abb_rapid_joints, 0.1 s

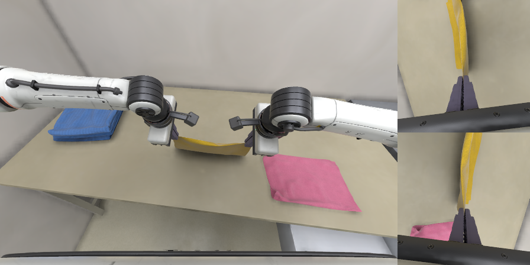R joints 75 46 -81 126 -121 93 -6, 445 -174 961, 37 -4 -93, 92 -11 38, 3. L joints 95 32 -101 116 68 -76 -9, 474 87 965, 38 -5 -93, -92 11 -38, 2. Torso joints 409. Base. Head 0 50. Camera 147 0 1373, 64 0 -77, 0 -100 0
T_ROB_R: MoveAbsJ [75.2,46.5,-80.6,126.5,-121.1,92.8,-5.7], vmax, fine, tool0;
T_ROB_R: g_MoveTo 2.8;
T_ROB_L: MoveAbsJ [95.0,32.5,-101.0,115.9,68.0,-76.1,-9.1], vmax, fine, tool0;
T_ROB_L: g_MoveTo 2.5;
Set_torso [408.5];
Set_base [0.0,0.0,0.0];
Set_head [0.1,50.0];

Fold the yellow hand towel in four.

T_ROB_R: MoveAbsJ [72.3,46.9,-82.6,130.1,-124.8,92.7,-2.1], vmax, fine, tool0;
T_ROB_R: g_MoveTo 4.8;
T_ROB_L: MoveAbsJ [92.7,33.4,-102.8,120.4,63.8,-76.2,-4.7], vmax, fine, tool0;
T_ROB_L: g_MoveTo 0.0;
